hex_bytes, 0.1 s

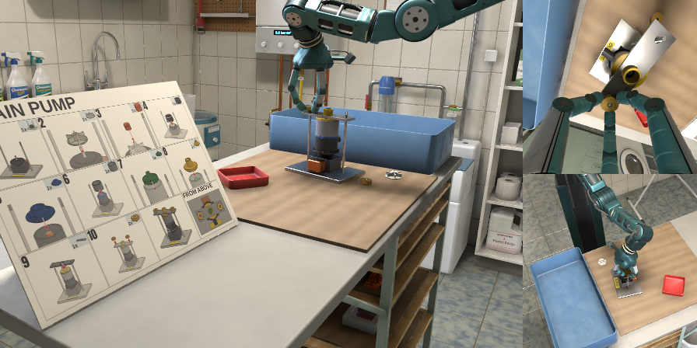R 130 195 1267, 0 100 0, -61 0 -79, 25, tips 0 -21 153, 18 10 153, -18 10 153. Base. Camera 371, 1 29 96, 100 -2 0

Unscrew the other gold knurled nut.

7FB80380380E7F4634EF28008237F68087FD7EA83A7D67F6800800800
